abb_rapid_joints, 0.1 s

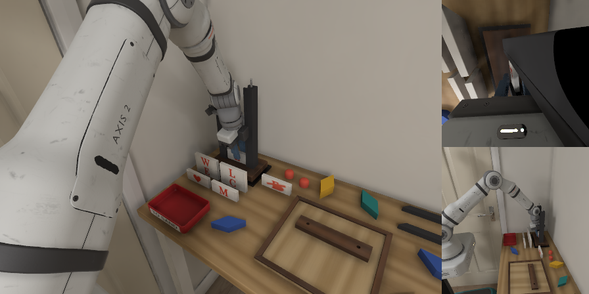R joints -16 49 89 -10 30 -60, 693 162 70, 23 -2 -97, 97 -10 24, 26. Torso joints 536. Base. Camera 113 -180 526, 68 49 -54, 54 -84 -8
MoveAbsJ [-16.1,49.4,88.7,-10.0,29.6,-60.0], vmax, fine, tool0;
g_MoveTo 26.3;
Set_torso [535.7];
Set_base [0.0,0.0,0.0];

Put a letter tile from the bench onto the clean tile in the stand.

MoveAbsJ [-16.3,47.2,90.3,-10.0,30.1,-59.8], vmax, fine, tool0;
Set_base [0.2,0.0,0.0];
